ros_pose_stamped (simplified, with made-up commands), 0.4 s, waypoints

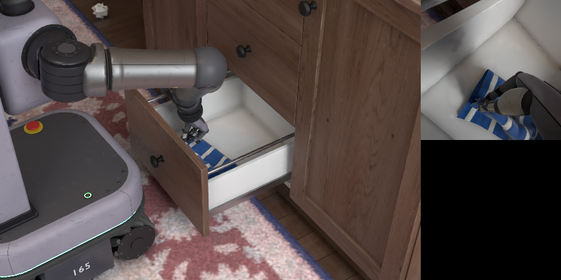R 411 -20 143, -45 16 -88, 89 -4 -46, 0, tips 13 34 106, 15 45 106, 6 38 52, -9 36 46. Camera -325 -1224 1402, 42 62 -66, 82 -58 -2
pose: {position: {x: 0.4111, y: -0.0196, z: 0.1426}, orientation: {x: -0.713, y: -0.658, z: 0.113, w: 0.216}}
gripper: {position: 0.0000}
thumb: {thumb_x: 0.0127, thumb_y: 0.0342, thumb_z: 0.1059}
index: {index_x: 0.0147, index_y: 0.0453, index_z: 0.1062}
middle: {middle_x: 0.0056, middle_y: 0.0381, middle_z: 0.0523}
ring: {ring_x: -0.0088, ring_y: 0.0361, ring_z: 0.0465}

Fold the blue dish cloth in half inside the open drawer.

pose: {position: {x: 0.4097, y: -0.0190, z: 0.1270}, orientation: {x: -0.711, y: -0.651, z: 0.128, w: 0.234}}
thumb: {thumb_x: 0.0137, thumb_y: 0.0537, thumb_z: 0.0980}
index: {index_x: 0.0170, index_y: 0.0248, index_z: 0.0972}
middle: {middle_x: 0.0057, middle_y: 0.0381, middle_z: 0.0523}
ring: {ring_x: -0.0088, ring_y: 0.0353, ring_z: 0.0470}
